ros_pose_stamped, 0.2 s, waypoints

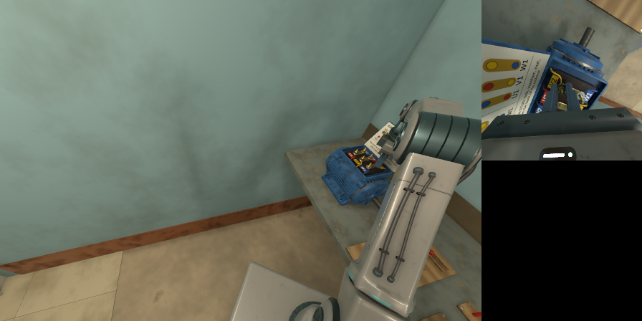R 671 -132 205, 0 0 -100, -92 39 0, 14. Base. Camera -2 181 749, 64 26 -73, 38 -92 0
pose: {position: {x: 0.6714, y: -0.1318, z: 0.2050}, orientation: {x: -0.551, y: 0.835, z: -0.001, w: 0.000}}
gripper: {position: 0.0137}
base: {forward: 0.0000, left: 0.0000, turn_left: 0.000}

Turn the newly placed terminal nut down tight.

pose: {position: {x: 0.6708, y: -0.1322, z: 0.2047}, orientation: {x: -0.547, y: 0.837, z: -0.001, w: 0.000}}
gripper: {position: 0.0000}
